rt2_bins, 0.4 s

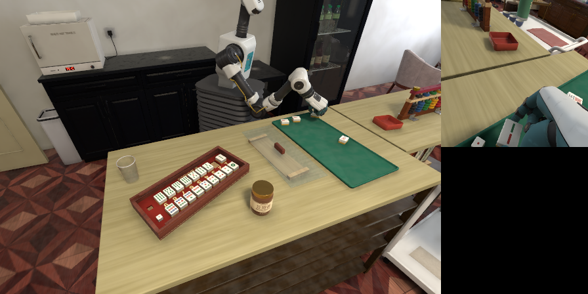R 565 -132 57, -2 37 -93, 100 -2 -3, 21, tips 15 21 124, 16 70 125, 7 44 71, -10 40 63, -21 39 57. Base. Camera 658 -1267 611, -42 69 -60, 86 50 -3

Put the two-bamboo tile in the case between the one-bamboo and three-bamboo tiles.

0 130 124 201 121 98 134 239 128 128 128 128 127 128 128 128 125 128 128 125 128 128 126 128 128 128
